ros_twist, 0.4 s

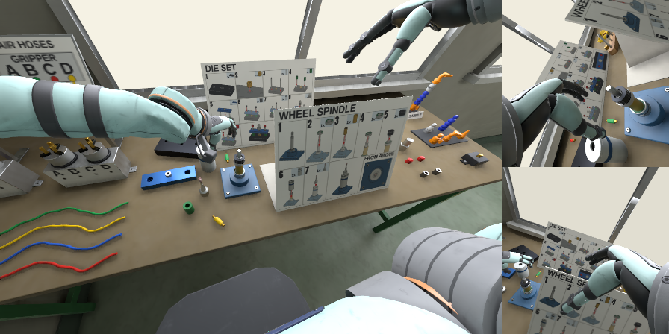R 378 -313 385, 12 46 -88, 97 -26 0, 81, tips 13 -10 103, 18 89 104, 3 90 105. L 492 -80 164, 21 -6 -98, -57 80 -17, 65, tips 13 0 104, 20 -78 105, 5 -78 105. Base. Head -19 44. Camera 146 -29 493, 57 -23 -79, -32 -95 5

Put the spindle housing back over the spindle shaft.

right_twist: {linear: {x: 0.000, y: 0.000, z: 0.000}, angular: {x: 0.00, y: 0.00, z: 0.00}}
right_gripper: {position: 0.081}
right_thumb: {thumb_x: 0.000, thumb_y: 0.000, thumb_z: 0.000}
right_index: {index_x: 0.000, index_y: 0.000, index_z: 0.000}
right_middle: {middle_x: 0.000, middle_y: 0.000, middle_z: 0.000}
left_twist: {linear: {x: 0.040, y: 0.038, z: -0.024}, angular: {x: -0.31, y: 0.26, z: 0.60}}
left_gripper: {position: 0.065}
left_thumb: {thumb_x: 0.000, thumb_y: 0.000, thumb_z: 0.000}
left_index: {index_x: 0.000, index_y: 0.000, index_z: 0.000}
left_middle: {middle_x: 0.000, middle_y: 0.000, middle_z: 0.000}
cmd_vel: {linear: {x: 0.000, y: 0.000}, angular: {z: 0.000}}
head: {pan: 0.00, tilt: 0.00}
